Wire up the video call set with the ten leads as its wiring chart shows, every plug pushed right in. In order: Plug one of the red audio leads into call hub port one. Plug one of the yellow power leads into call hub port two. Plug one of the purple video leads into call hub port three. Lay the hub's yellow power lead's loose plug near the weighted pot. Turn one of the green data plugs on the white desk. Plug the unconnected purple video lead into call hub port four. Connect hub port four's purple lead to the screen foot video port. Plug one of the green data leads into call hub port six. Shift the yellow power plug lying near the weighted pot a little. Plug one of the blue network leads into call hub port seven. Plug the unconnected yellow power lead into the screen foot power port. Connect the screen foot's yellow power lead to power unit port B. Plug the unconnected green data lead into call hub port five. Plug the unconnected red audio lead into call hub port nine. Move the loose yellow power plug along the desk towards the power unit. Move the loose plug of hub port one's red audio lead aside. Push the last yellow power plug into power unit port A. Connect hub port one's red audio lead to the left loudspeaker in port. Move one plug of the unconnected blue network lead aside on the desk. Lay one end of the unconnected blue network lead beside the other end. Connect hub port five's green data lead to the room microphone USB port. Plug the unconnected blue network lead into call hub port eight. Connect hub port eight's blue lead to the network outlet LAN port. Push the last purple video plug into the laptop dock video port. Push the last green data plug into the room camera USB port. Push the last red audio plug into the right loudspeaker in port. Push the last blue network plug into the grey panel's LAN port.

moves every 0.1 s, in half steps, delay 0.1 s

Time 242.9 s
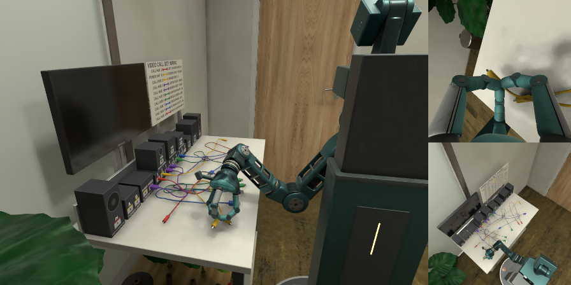C521 R502624404475581447534558574001t500494634i509505637m491505637e573628440

R508500533 B482500500
R508500533 B482500500
R508500533 B483500501
R507500535 B483500501
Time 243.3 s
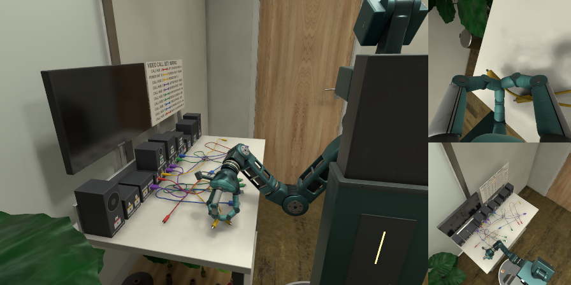C521 R502624404476581447534558574001t500494634i509505637m491505637e572628435

R509500536 B483500500
R508500533 B483500500
R509500531 B483500500
R508500533 B483500500
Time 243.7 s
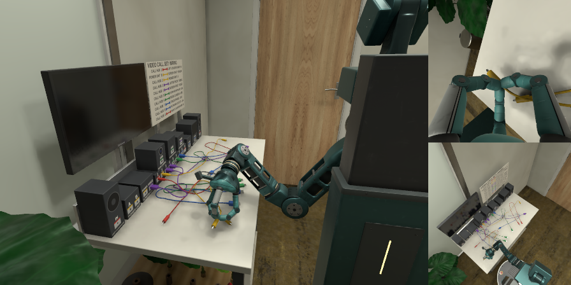C521 R502624404476581447534558574001t500494634i509505637m491505637e571628432

R506498532 B483500500
R506500532 B484500500
R507500530 B484500500
R509500531 B484500500
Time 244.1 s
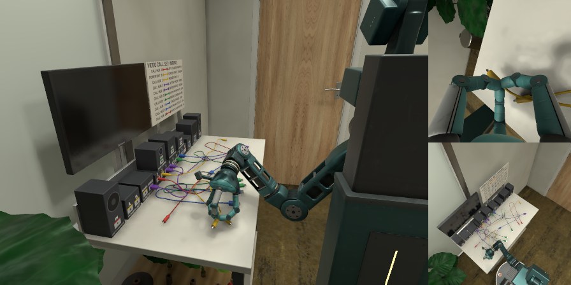C521 R502624404476581447534558574001t500494634i509505637m491505637e570628428

R507498530 B484500500
R505498530 B485500501
R507500530 B485500501
R508500529 B486500500
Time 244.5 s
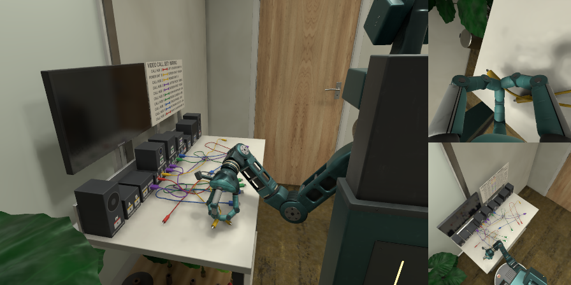C521 R502624404476581447534558574001t500494634i509505637m491505637e569627424

R507500526 B486500500
R507500526 B486500500
R505500525 B487500500
R505500525 B488500500
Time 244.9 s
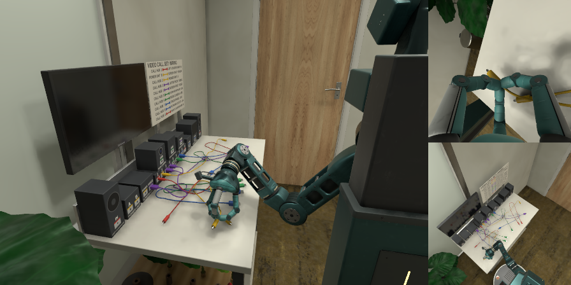C521 R502624404476581447534558574001t500494634i509505637m491505637e568627421

R505500525 B488500500
R504500522 B488500500
R505500521 B489500500
R505500521 B490500500
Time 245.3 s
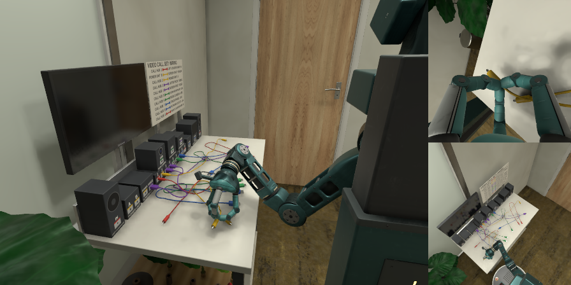C521 R502624404476581447534558574001t500494634i509505637m491505637e567626419

R506500519 B490500500
R504500518 B491500500
R503500515 B491500500
R503500515 B492500500
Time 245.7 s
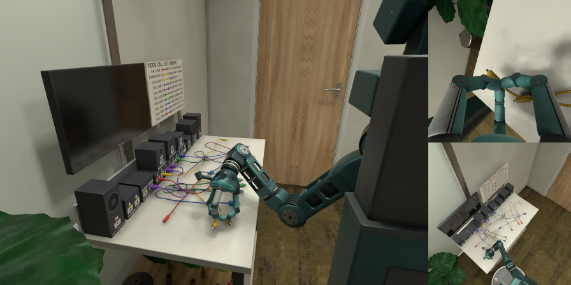C521 R502624404476581447534558574001t500494634i509505637m491505637e566625417

R503500515 B493500500
R503498513 B494500500
R503498513500502500500 B494500500
R502500510 B495500500
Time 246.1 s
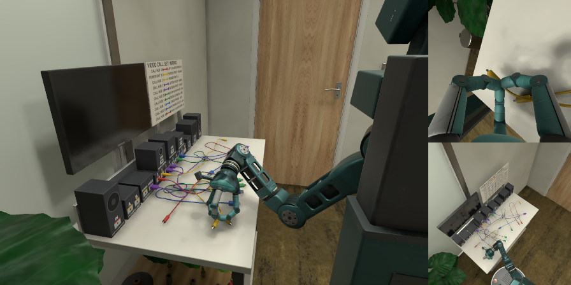C521 R502624404476581447534558574001t500494634i509505637m491505637e566624415

R503500508 B495500500
R501500507 B496500501
R502500505 B497500501
R502500505
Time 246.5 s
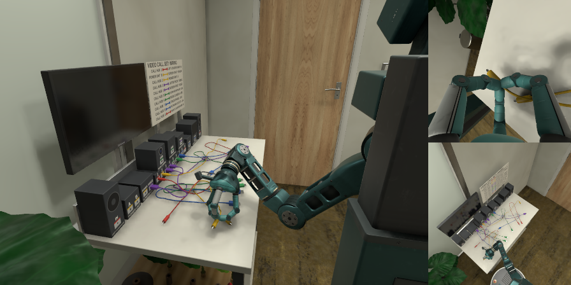C521 R502624403475581447534558574001t500494634i509505637m491505637e565624414

B499500500
hold
hold
hold
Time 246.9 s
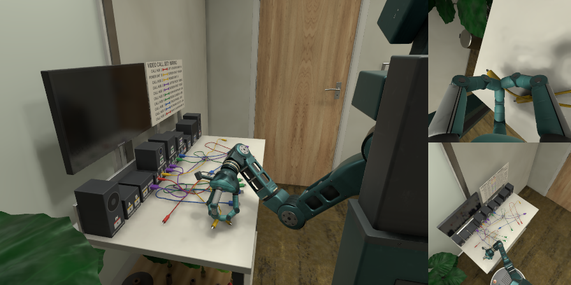C521 R502624403476581447534558574001t500494634i509505637m491505637e565624414

hold
R498500486500498500500
R494500468500496500500
R486500444500494500500
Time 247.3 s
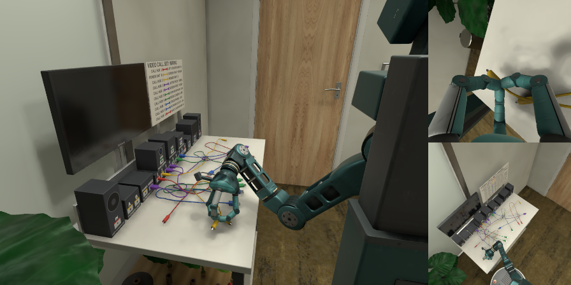C521 R501624401476581447534558574001t500494634i509505637m491505637e565624413

R481498427500492500500
R474498428
R465496446500502500500
R452494484500516500500t500507496i486492488m514492488
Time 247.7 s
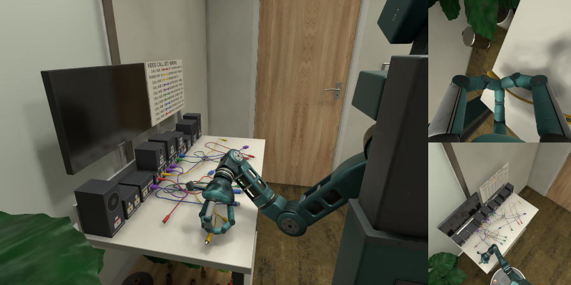C521 R496624387479582446531558575001t500494634i509505637m491505637e562625407

R440492521499528502500
R434488545499536502500t500507495i485491487m515491487
R435488557499542502500t500509494i483490485m517490485
R443484568501548503500t500510493i482490484m518490484
